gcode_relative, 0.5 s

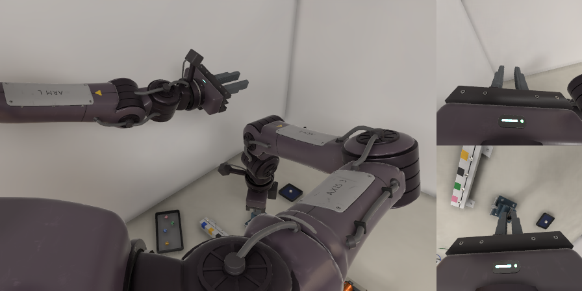R 583 -339 70, 23 -6 -97, 93 -27 24, 9. L 672 -290 400, 59 -80 -10, -78 -53 -31, 22. Camera -83 -211 763, 81 -3 -59, -5 -100 -2

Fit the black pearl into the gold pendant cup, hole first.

T1 G91 G1 X0.1 Y-0.1 Z0.9 A0.0 B0.0 C0.0 S19.8
T2 G91 G1 X0.0 Y-0.1 Z0.0
